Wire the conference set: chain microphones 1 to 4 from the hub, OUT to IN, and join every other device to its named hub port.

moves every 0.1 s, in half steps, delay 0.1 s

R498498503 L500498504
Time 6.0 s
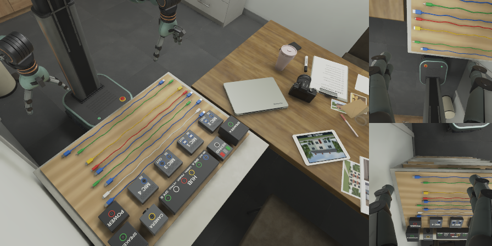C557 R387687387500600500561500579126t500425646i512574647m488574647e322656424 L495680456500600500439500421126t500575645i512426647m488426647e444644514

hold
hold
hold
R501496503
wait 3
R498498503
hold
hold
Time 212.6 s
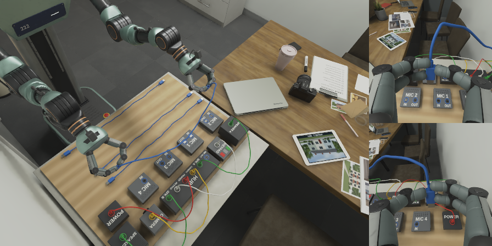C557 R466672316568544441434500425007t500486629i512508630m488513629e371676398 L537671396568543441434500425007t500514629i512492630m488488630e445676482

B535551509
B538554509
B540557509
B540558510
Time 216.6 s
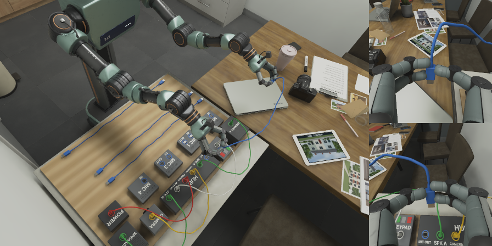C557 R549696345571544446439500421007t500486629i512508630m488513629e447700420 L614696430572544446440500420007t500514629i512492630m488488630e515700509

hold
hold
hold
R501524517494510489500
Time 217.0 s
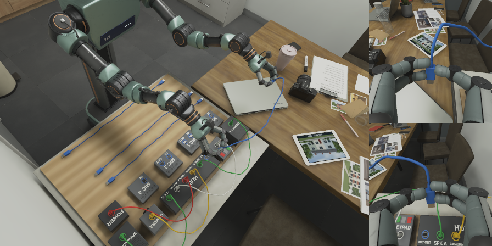C557 R549696345571544446439500421007t500486629i512508630m488513629e447700420 L614696430572544446440500420007t500514629i512492630m488488630e515700509

R504554535490520477500
R495590549484524469500
R481598550477522464500
R469608544476512468500
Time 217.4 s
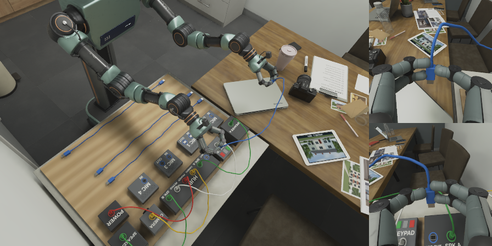C557 R548711352569525432429505430007t500486629i512508630m488513629e443717434 L614696430572544446440500420007t500514629i512492630m488488630e515700509

R470606536477502477500
R479586522483494491500
R487572513489492499500
R494538505
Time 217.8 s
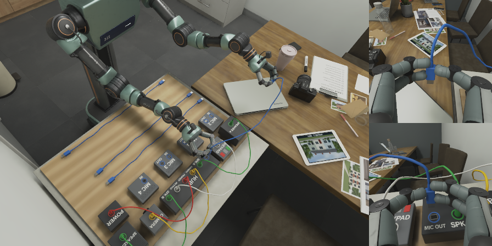C557 R544728357571510431430503429007t500486629i512508630m488513629e436727441 L614696430572544446440500420007t500514629i512492630m488488630e515700509

R497514502498498501500
hold
hold
hold
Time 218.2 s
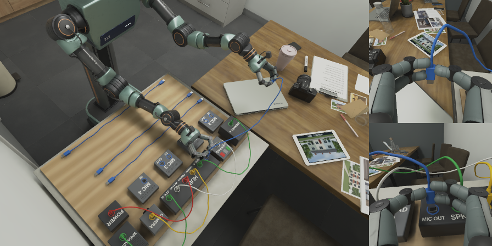C557 R544731357572509432431502427007t500486629i512508630m488513629e434728441 L614696430572544446440500420007t500514629i512492630m488488630e515700509

hold
R496494501
R494494499
hold
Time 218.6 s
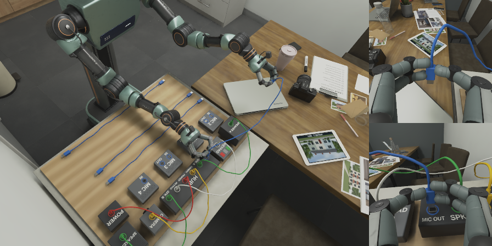C557 R543731357572509432431502428007t500486629i512508630m488513629e434728441 L614696430572544446440500420007t500514629i512492630m488488630e515700509

hold
hold
R498500501t500517489i500486492m500487493
R498504501499498498500i500485491m500486492
R497504502t500518488
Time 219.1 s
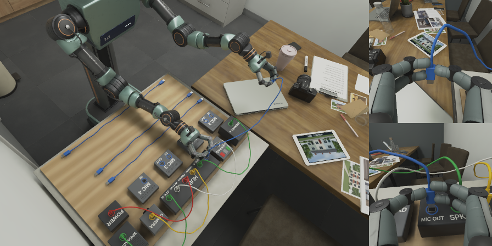C557 R543732357572509432431502427007t500486629i512507630m488513629e434728440 L614696430572544446440500420007t500514629i512492630m488488630e515700509

R496504501m500485492
R497504500
R497506500
R497508502
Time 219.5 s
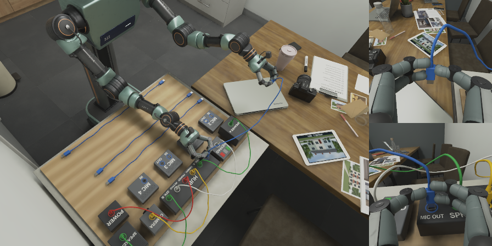C557 R543733357573508432432502427007t500486629i512507630m488513630e433728440 L614696430572544446440500420007t500514629i512492630m488488630e515700509

R497508502
hold
hold
hold
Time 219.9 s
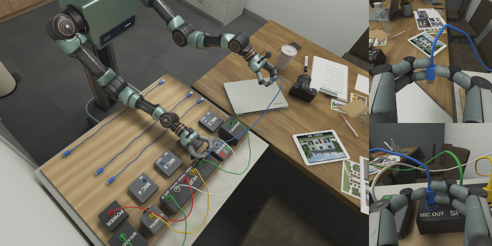C557 R543734357573508432432502427007t500486629i512507630m488513630e433728440 L614696430572544446440500420007t500514629i512492630m488488630e515700509

R497510502500500503500
R497518502
R497522502502500503500
R494526502504500505500
R494532502505500506500
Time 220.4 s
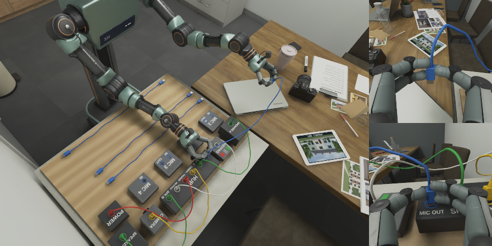C557 R543736357573508432432501427007t500486629i512507630m488513630e434728440 L614696430572543446440500420007t500514629i512492630m488488630e515700509

R494534502505500506500
R494532505
hold
hold
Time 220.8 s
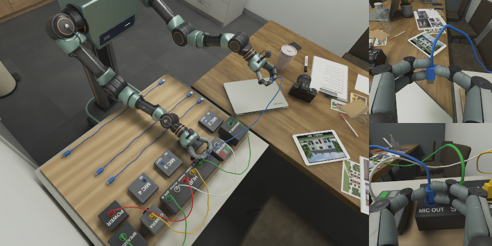C557 R543737357573511433432501427007t500486629i512508630m488513630e434728439 L614695431572543446440500420007t500514629i512492630m488488630e515700509

R492532503
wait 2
R492524503501500502500
R494516502500500500500
R495508504
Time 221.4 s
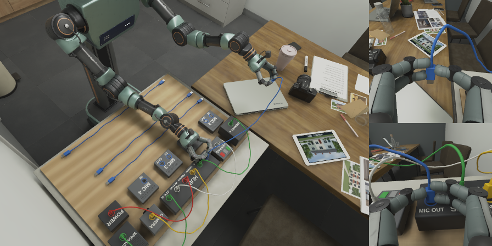C557 R543737357573510433432501426007t500486629i512508630m488513630e434728439 L614696431572543446440500420007t500514629i512492630m488488630e515700509

R495502504499502498500i500484491m500485492
R497498502t500514491i500489494m500489494
R497498502499500498500t500504497i500500498m500497498
Rt500496500i500509500m500504500
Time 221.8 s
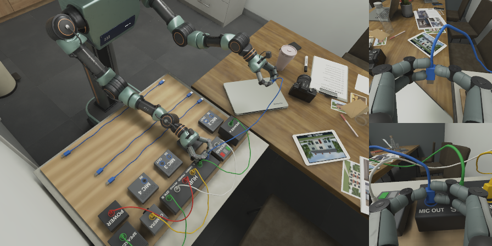C557 R543737357573509432432501427007t500486629i512508630m488513630e434728440 L614696430572544446440500420007t500514629i512492630m488488630e515700509

R496498501t500494500i500510500m500505500
Rt500494501i500510501m500505501
R494494502t500497501i500505501
R492492506i500501500
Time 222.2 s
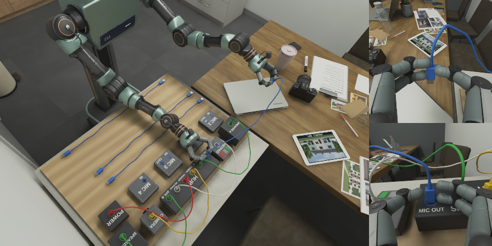C557 R543737357573509432432501427020t500480629i512518631m488518630e433728440 L614696430572544446440500420007t500514629i512492630m488488630e515700509

R489488511t500501500m500501500
R482488516m500499500
R475484520m500499500
R465456517495508506500
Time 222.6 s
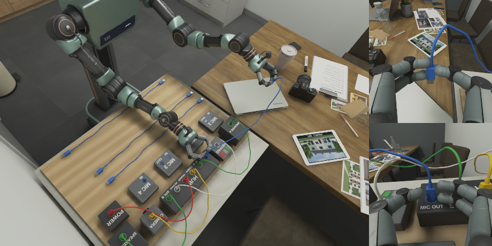C557 R541736359573509432432501427020t500481630i512518630m488518631e432730442 L614696430572544446440500420007t500514629i512492630m488488630e515700509

R453422511492516516500
R444410500490518533500
R441422492489514549500
R450436498492502559500
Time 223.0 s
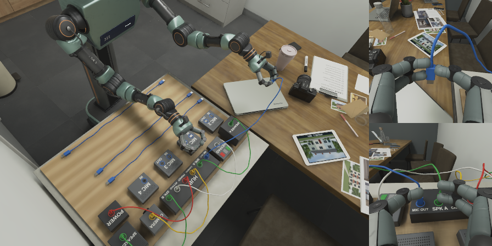C557 R531722360564516425427486434020t500481630i512518630m488518631e430733448 L614696430572544446440500420007t500514629i512492630m488488630e515700509

R459440512496490564500
R470446526497478565500
R471452535496468566500
R470466526493462563500
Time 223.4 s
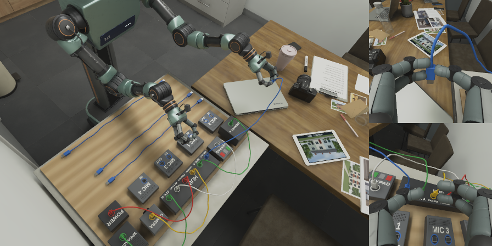C557 R523710364558543431452451428020t500481630i512518630m488518631e436728445 L614696430572544446440500420007t500514629i512492630m488488630e515700509

R464476513488458560500
R461482505485454559500
R462488504484452558500
R464494505485450552500
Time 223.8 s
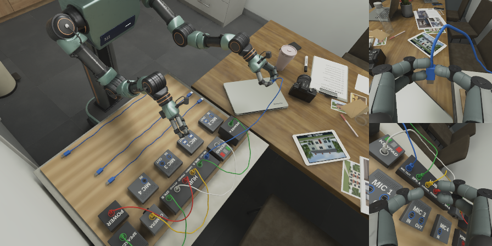C557 R517707366557559443493434425020t500481630i512518630m488518631e436725438 L614696430572544446440500420007t500514629i512492630m488488630e515700509

R466502506484448551500
R471510505484450545500
R475516504486452541500
R482518503490458530500
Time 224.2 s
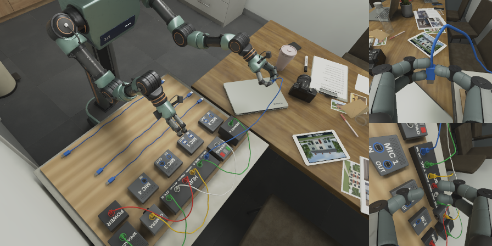C557 R510708367552572455541432439020t500481630i512518630m488518631e435722429 L614696430572544446440500420007t500514629i512492630m488488630e515700509

R488520501493466523500
R494514502497480512500
hold
hold
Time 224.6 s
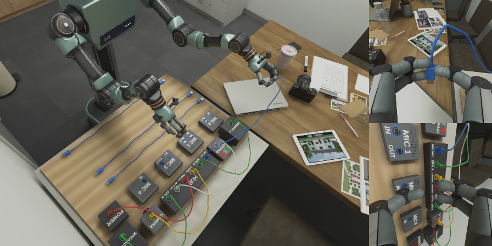C557 R508712368550578462562437453020t500481630i512518630m488518631e433721425 L614696430572544446440500420007t500514629i512492630m488488630e515700509

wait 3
R498500501
hold
R498500501498500501500
hold
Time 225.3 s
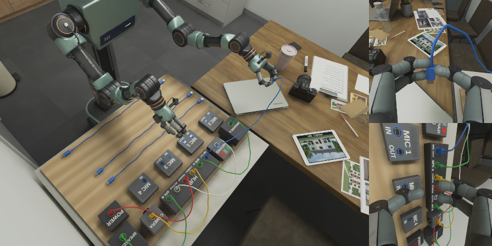C557 R508712368550578462561437453020t500481630i512518630m488518631e433721425 L614696430572544446440500420007t500514629i512492630m488488630e515700509

hold
hold
B498494498
B493484493
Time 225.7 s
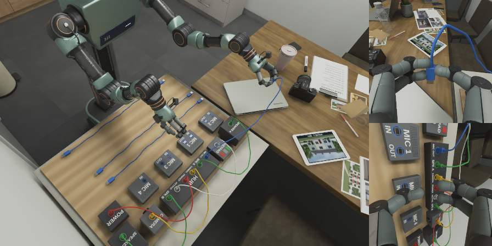C557 R508712368550578461562437453020t500481630i512518630m488518631e432721425 L614696430572544446440500420007t500514629i512492630m488488630e514700508

B487470488
B482458483
B478448479
B475442476
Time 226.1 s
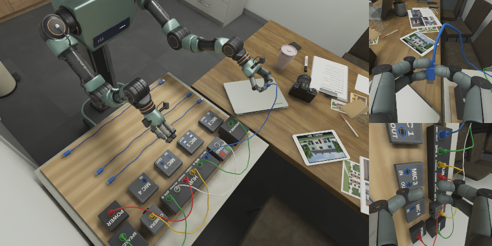C557 R491712358548578459560437451020t500481630i512518630m488518631e413722416 L599696416569544443436500423007t500514629i512492630m488488630e499700495

B474440475
B474439474
B476443476
B478449478
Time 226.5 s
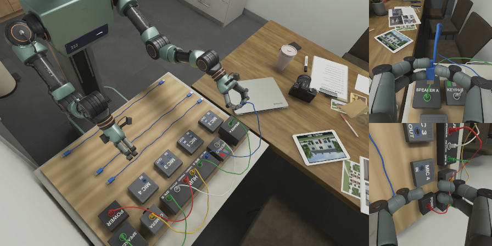C557 R459712341546578457557437447020t500481630i512518630m488518631e390721406 L571696392566544439432500427007t500514629i512492630m488488630e480700481

R503498503 B481457482
B486468486
B492480492
hold
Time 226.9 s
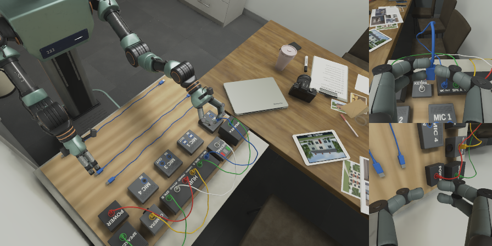C557 R430712328544577454553437444020t500481630i512518630m488518631e365721397 L544695373563543435428500431007t500514629i512492630m488488630e458700466

hold
hold
hold
hold
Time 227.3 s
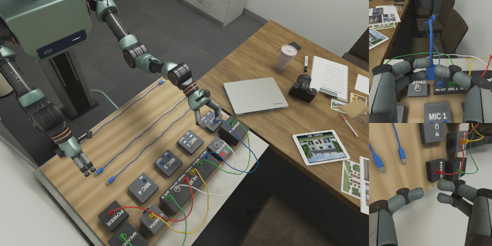C557 R431712328543578454554437444020t500481630i512518630m488518631e365721397 L545696373562544435428500431007t500514629i512492630m488488630e458700466

hold
hold
hold
hold
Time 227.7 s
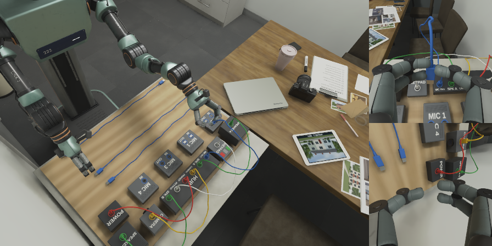C557 R430712328543578454554437444020t500481630i512518630m488518631e364721397 L544696372562544435428500431007t500514629i512492630m488488630e458700466

hold
hold
hold
L479528516493494496500
